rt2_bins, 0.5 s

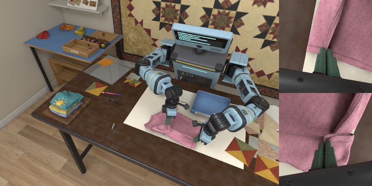R 599 -23 51, 19 0 -98, 87 47 16, 2. L 634 157 40, -1 -35 -94, -100 -3 2, 3. Base. Camera 1265 152 900, -65 -35 -68, -46 89 -1

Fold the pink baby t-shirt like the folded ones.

0 131 128 124 128 131 128 255 129 128 123 132 128 128 255 128 128 128
